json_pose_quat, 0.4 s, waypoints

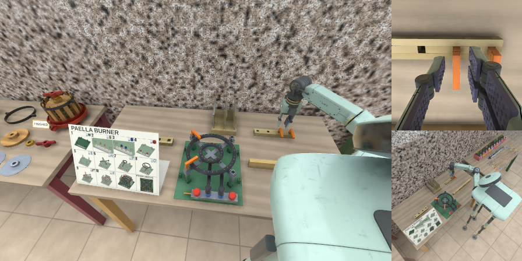R 758 -53 98, 1 0 -100, 2 -100 0, 30. Base. Camera -10 300 785, 68 13 -72, 15 -99 -3
{"arm": {"position": [0.758, -0.053, 0.098], "rotation": [0.001, 1.000, 0.011, 0.007], "gripper": 0.030}, "base": [0.000, 0.000, 0.000]}

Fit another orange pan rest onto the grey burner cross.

{"arm": {"position": [0.748, -0.052, 0.069], "rotation": [-0.003, 0.999, 0.005, 0.034]}}
